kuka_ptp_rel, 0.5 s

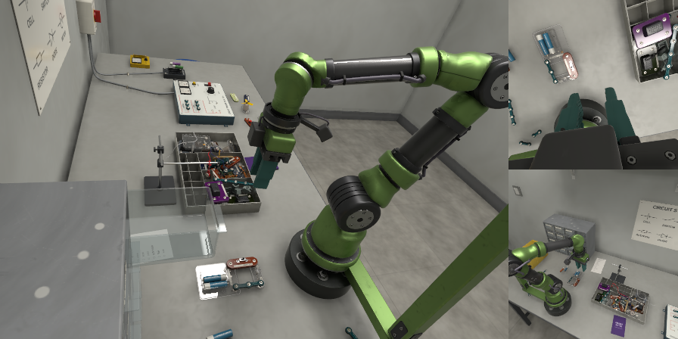R joints 10 -30 -14 136 -29 82 -37, 174 -90 219, 8 0 -100, -11 -99 -1, 30. Camera 399 370 622, -33 -72 -61, -94 27 19

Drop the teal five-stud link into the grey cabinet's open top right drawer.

PTP_REL {A1 4.45, A2 13.40, A3 -19.79, A4 -3.30, A5 1.06, A6 -11.32, A7 -14.18}
